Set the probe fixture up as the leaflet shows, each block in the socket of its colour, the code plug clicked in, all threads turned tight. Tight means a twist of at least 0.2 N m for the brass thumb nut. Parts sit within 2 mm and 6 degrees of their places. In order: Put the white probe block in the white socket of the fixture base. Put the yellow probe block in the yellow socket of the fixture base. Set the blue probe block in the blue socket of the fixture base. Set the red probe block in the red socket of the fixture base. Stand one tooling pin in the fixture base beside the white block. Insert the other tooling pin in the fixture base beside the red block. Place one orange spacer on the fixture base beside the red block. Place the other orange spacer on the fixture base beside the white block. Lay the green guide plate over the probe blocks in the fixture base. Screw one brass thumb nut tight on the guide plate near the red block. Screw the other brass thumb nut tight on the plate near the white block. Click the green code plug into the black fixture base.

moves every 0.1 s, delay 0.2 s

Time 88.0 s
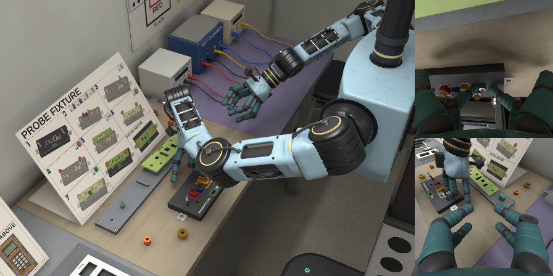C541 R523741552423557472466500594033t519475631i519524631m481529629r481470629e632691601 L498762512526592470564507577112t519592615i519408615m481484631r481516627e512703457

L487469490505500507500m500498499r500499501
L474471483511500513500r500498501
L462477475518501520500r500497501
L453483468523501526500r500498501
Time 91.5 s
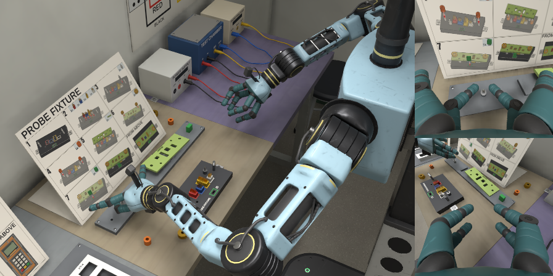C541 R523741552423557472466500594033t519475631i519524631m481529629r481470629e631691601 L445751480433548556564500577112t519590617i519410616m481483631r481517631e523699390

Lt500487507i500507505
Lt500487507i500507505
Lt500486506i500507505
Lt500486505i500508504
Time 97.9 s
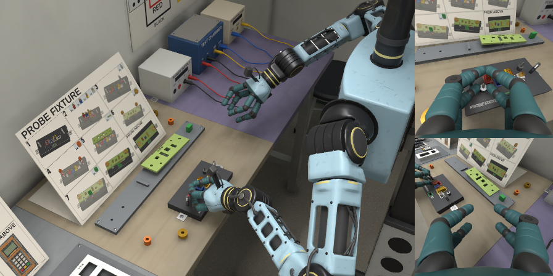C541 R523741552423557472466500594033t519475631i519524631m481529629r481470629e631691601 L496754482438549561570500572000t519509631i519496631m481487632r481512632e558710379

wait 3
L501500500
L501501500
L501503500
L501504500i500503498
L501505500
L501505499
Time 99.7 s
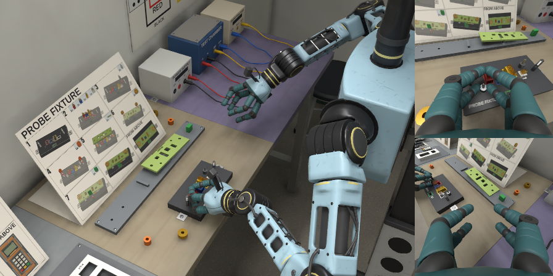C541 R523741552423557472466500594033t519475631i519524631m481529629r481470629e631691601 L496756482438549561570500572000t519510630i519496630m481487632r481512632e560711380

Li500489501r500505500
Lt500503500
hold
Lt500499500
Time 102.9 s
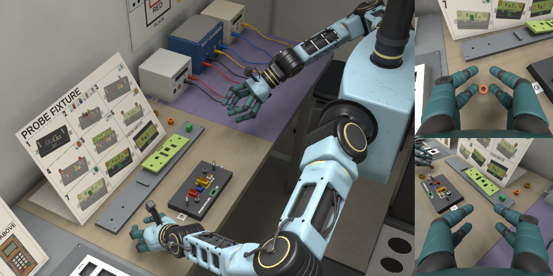C541 R523740552423558472466500594033t519475631i519524631m481529629r481470629e631691601 L463757452449561560576500565019t519517631i519483631m481483631r481517631e536681374

L500505501
L501507500
L501506500t500502500
hold
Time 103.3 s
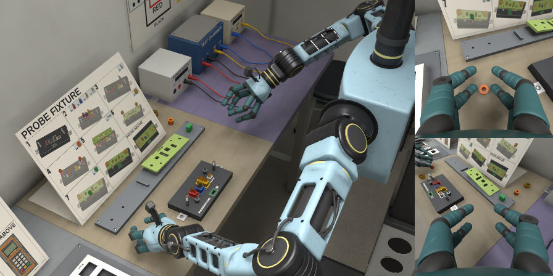C541 R523741552423558472466500594033t519475631i519524631m481529629r481470629e631691601 L463758452448561560576500565026t519521631i519479631m481479631r481521631e536682374

hold
L501503500
L501505500
L501504500
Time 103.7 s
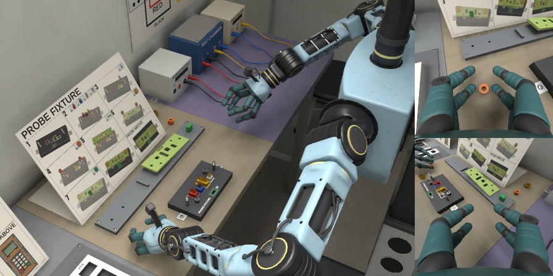C541 R523740552423558472466500594033t519475631i519524631m481529629r481470629e631691601 L463760453449561560576500565029t519522631i519478631m481478631r481522631e536683374

hold
hold
hold
hold
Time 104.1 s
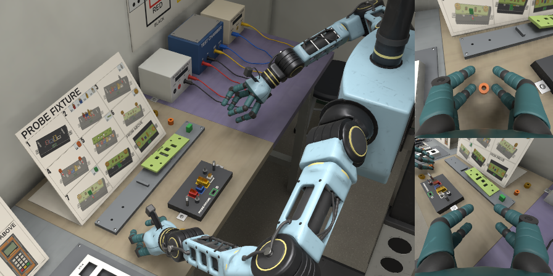C541 R523740552423557472466500594033t519475631i519524631m481529629r481470629e631691601 L463761453449561560576500565029t519522631i519478631m481478631r481522631e536684375

Lt500495500i500506500m500504500r500494500
hold
Lt500495500i500506500m500504500r500494500
Lt500496500i500504500m500504500r500496500
Lt500499500i500501499m500502500r500499499
Lt500494498i500510496m500509497r500490496
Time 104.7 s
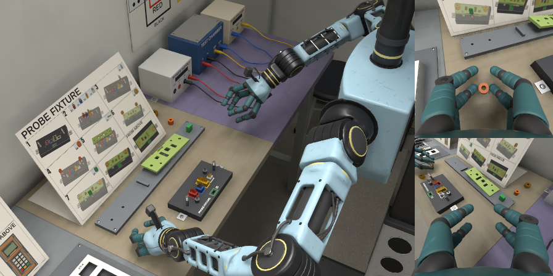C541 R523741552423558472466500594033t519475631i519524631m481529629r481470629e631691601 L463761453449561560576500565018t519517631i519483631m481482631r481517631e536684375

Lt500489495i500519492m500518493r500481492
Lt500485493i500524488m500523489r500475488
L501495499t500490495i500517492m500522490r500478490
L501488499500501500500t500506504i500489505m500501501r500502501
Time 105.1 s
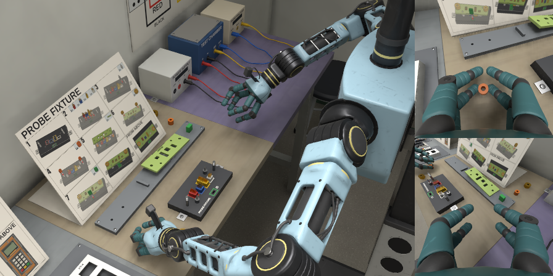C541 R523741552423558472466500594033t519475631i519524631m481529629r481470629e631691601 L463761453449561560576500565000t519508628i519497626m481484630r481513630e536684375

L502480500500503500500t500507504i500488505m500502501
L504476503500504500500r500502501e496478498
L506474507500506500500t500503501e504488496
L509472511500509500500e512499494
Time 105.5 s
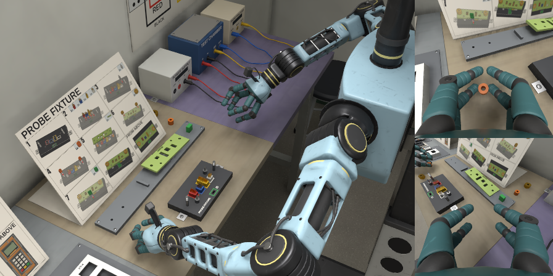C541 R523740552423557472466500594033t519475631i519524631m481529629r481470629e631691601 L463757452449561561577500564008t519513631i519489630m481483632r481516631e535680374

L518466519500514500500i500499500m500503499e519510493
L528464530501519500500r500498500e520519495
L538469541501524500500m500504499e513522499
L544477547501526500500e505522503
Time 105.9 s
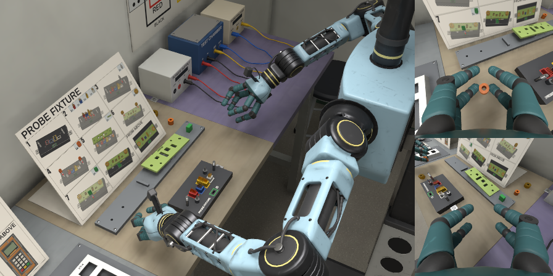C541 R523741552423557472466500594033t519475631i519524631m481529629r481470629e631691601 L467748456456562565583501556014t519515631i519485631m481484632r481516632e538679372

L544485548501524500500r500497499e493513506
L541492545501521500500r500496499
L536501539501517500500m500503499
L529508530500513500500r500495498
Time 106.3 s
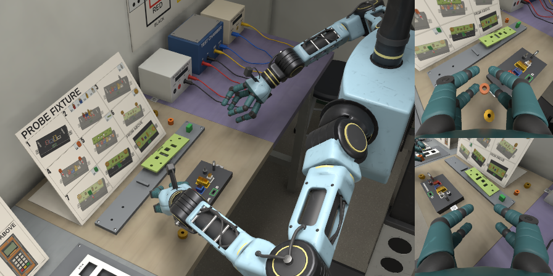C541 R523741552423558472466500594033t519475631i519524631m481529629r481470629e631691601 L480741470474562575595500532014t519515631i519485631m481485632r481517632e541685372

L519514517e477487510
L510515507500504500500r500495498e490501506
L505511502m500504498r500495498
hold
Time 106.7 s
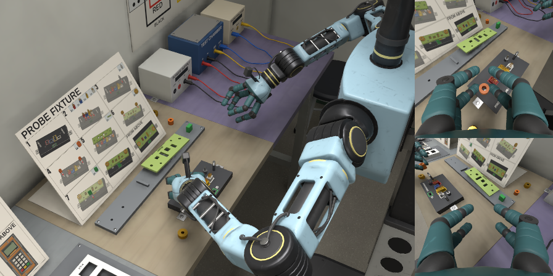C541 R523741552423558472466500594033t519475631i519524631m481529629r481470629e631691601 L489744480485561577598500519014t519515631i519485631m481485632r481516632e532680376

hold
Lr500495498
Lm500505498
L501500499
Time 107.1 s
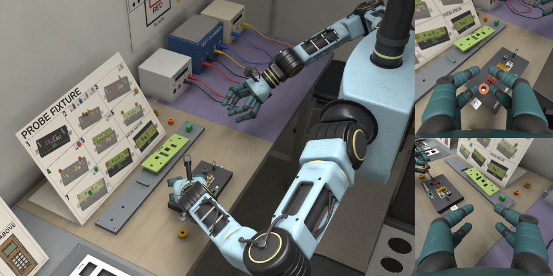C541 R523741552423558472466500594033t519475631i519524631m481529629r481470629e631691601 L490746480486561578598500518014t519515631i519485631m481484631r481515631e532682376

L501501500
L501502500500500501500m500506498
L501503500r500495499
L501505500
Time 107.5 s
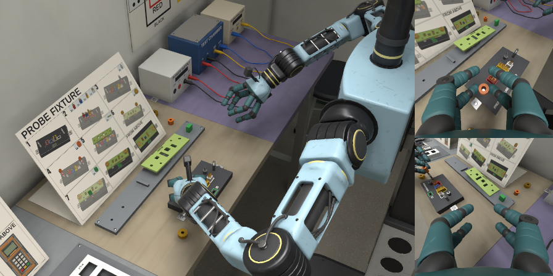C541 R523740552423557472466500594033t519475631i519524631m481529629r481470629e631691601 L489746480486561578598500518014t519515631i519485631m481484631r481515631e532682376

L501507500
L501510500r500494498
L501512499m500506498
L501515499m500507498
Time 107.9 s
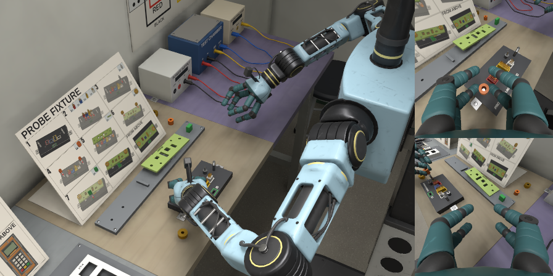C541 R523741552423558472466500594033t519475631i519524631m481529629r481470629e631691601 L489749480485561578598501518014t519515631i519485631m481485631r481515631e533686376

L501515500
L501515500
L501513500r500494498
L501510500
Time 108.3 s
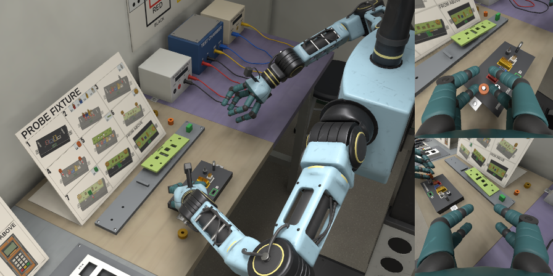C541 R523740552423558472466500594033t519475631i519524631m481529629r481470629e631691601 L489754480485561578598501518014t519515631i519485631m481485631r481515631e535691377

L501506500m500507498
Lr500494498
hold
Lm500508498
